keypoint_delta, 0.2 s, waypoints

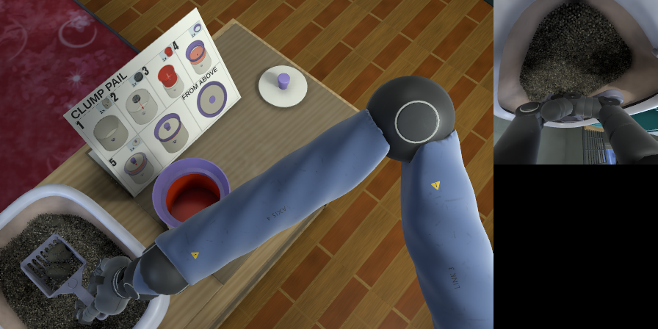R -335 1024 147, -61 79 3, -9 -3 -100, 0, tips 0 -4 166, 15 -26 117, -15 31 178. Base. Camera 1173, 0 92 40, 100 0 0

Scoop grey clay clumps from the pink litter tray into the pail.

R479506477487485514487488514t500507496i500500500m500483495 B500499498
